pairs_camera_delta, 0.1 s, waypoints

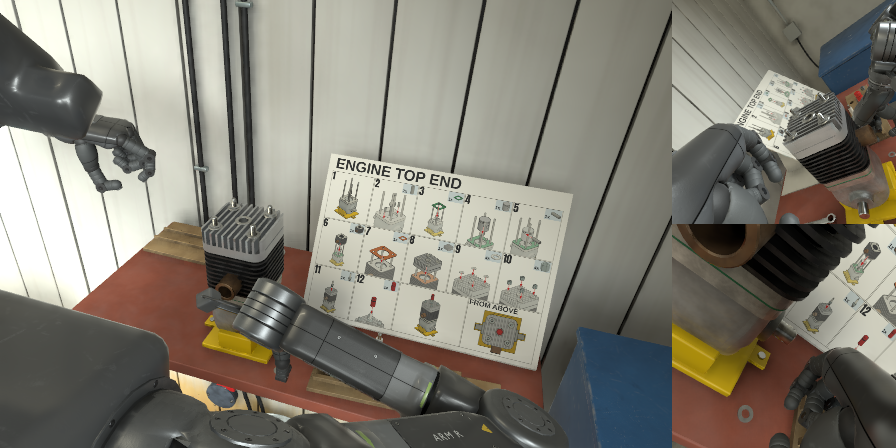R -68 224 792, -6 86 52, 35 -47 81, 11, tips 17 28 107, 18 66 108, 6 43 74, -10 40 66, -22 39 60. L -315 -58 779, 33 81 49, -94 29 16, 17, tips 17 -24 106, 17 -69 108, 6 -43 74, -10 -41 66, -22 -39 60. Base. Camera 633, 5 -85 -52

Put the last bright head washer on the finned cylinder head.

R: position x=-24 y=+0 z=+15 rotation rx=-0.4 ry=+9.1 rz=+5.2 grip=-1 thumb thumb_x=+0 thumb_y=+1 thumb_z=-1 index index_x=-1 index_y=+0 index_z=+0 middle middle_x=+0 middle_y=+1 middle_z=+1 ring ring_x=+0 ring_y=+0 ring_z=-1 little little_x=+0 little_y=+0 little_z=+0 | L: position x=+0 y=+0 z=+0 grip=-1 thumb thumb_x=+0 thumb_y=+0 thumb_z=+0 index index_x=+0 index_y=+0 index_z=+0 middle middle_x=+0 middle_y=+0 middle_z=+0 ring ring_x=+0 ring_y=+1 ring_z=+0 little little_x=+1 little_y=+0 little_z=+0 | base forward=+0 left=+0 turn_left=-0.1
